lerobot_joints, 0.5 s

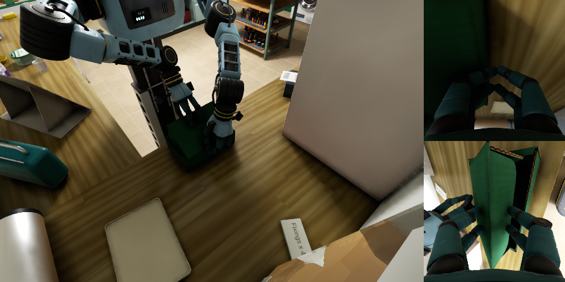R joints 100 26 -127 124 -137 68 116, 437 -81 123, 54 -1 -84, -84 1 -54, 41, tips 18 -28 131, 19 29 132, -19 29 131, -19 -28 131. L joints 69 -11 -81 28 -96 68 34, 559 -80 74, -2 -30 -95, 100 -2 -2, 0, tips 19 10 130, 19 -2 127, -19 -6 130, -19 7 131. Torso joints 882. Base. Camera 942 -342 656, -54 36 -76, 61 79 -6
{"right_j1.pos": 99.6, "right_j2.pos": 26.0, "right_j3.pos": -127.1, "right_j4.pos": 124.0, "right_j5.pos": -137.2, "right_j6.pos": 68.3, "right_j7.pos": 115.6, "right_grip.pos": 36, "right_thumb_x.pos": 18.4, "right_thumb_y.pos": -27.8, "right_thumb_z.pos": 131.2, "right_index_x.pos": 18.6, "right_index_y.pos": 28.9, "right_index_z.pos": 131.6, "right_middle_x.pos": -18.6, "right_middle_y.pos": 28.6, "right_middle_z.pos": 131.1, "right_ring_x.pos": -18.6, "right_ring_y.pos": -28.4, "right_ring_z.pos": 131.2, "left_j1.pos": 69.0, "left_j2.pos": -11.3, "left_j3.pos": -80.7, "left_j4.pos": 27.9, "left_j5.pos": -96.3, "left_j6.pos": 68.1, "left_j7.pos": 34.4, "left_grip.pos": 0, "left_thumb_x.pos": 18.7, "left_thumb_y.pos": 10.3, "left_thumb_z.pos": 130.3, "left_index_x.pos": 18.6, "left_index_y.pos": -2.0, "left_index_z.pos": 126.5, "left_middle_x.pos": -18.6, "left_middle_y.pos": -6.1, "left_middle_z.pos": 130.4, "left_ring_x.pos": -18.6, "left_ring_y.pos": 7.1, "left_ring_z.pos": 130.5, "t1.pos": 882.2, "forward.pos": 0.0, "left.pos": 0.0, "turn_left.pos": 0.0}

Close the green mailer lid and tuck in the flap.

{"right_j1.pos": 95.6, "right_j2.pos": 23.7, "right_j3.pos": -129.9, "right_j4.pos": 124.0, "right_j5.pos": -145.8, "right_j6.pos": 71.2, "right_j7.pos": 121.8, "right_grip.pos": 35, "right_thumb_x.pos": 18.4, "right_thumb_y.pos": -28.8, "right_thumb_z.pos": 131.2, "right_index_x.pos": 18.6, "right_index_y.pos": 26.9, "right_index_z.pos": 130.7, "right_middle_x.pos": -18.6, "right_middle_y.pos": 27.2, "right_middle_z.pos": 131.2, "right_ring_x.pos": -18.6, "right_ring_y.pos": -28.5, "right_ring_z.pos": 131.2, "left_j1.pos": 68.5, "left_j2.pos": -11.3, "left_j3.pos": -80.8, "left_j4.pos": 27.6, "left_j5.pos": -96.4, "left_j6.pos": 67.6, "left_j7.pos": 34.3, "left_grip.pos": 0, "left_thumb_x.pos": 18.7, "left_thumb_y.pos": 7.7, "left_thumb_z.pos": 129.7, "left_index_x.pos": 18.6, "left_index_y.pos": -7.0, "left_index_z.pos": 128.5, "left_middle_x.pos": -18.6, "left_middle_y.pos": -3.2, "left_middle_z.pos": 128.6, "left_ring_x.pos": -18.6, "left_ring_y.pos": 3.2, "left_ring_z.pos": 128.7, "t1.pos": 883.3, "forward.pos": 0.1, "left.pos": 0.0, "turn_left.pos": 0.0}
